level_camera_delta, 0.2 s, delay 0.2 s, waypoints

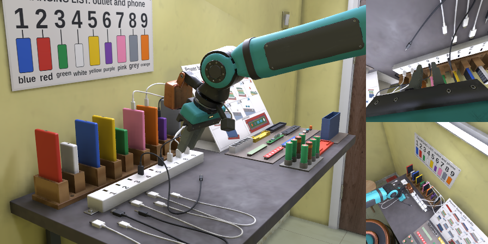R 8 279 918, -36 87 33, -67 0 -74, 23. Base. Camera 384, 0 23 97, 100 1 0

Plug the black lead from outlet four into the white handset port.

R520510505514543509500 B500500500
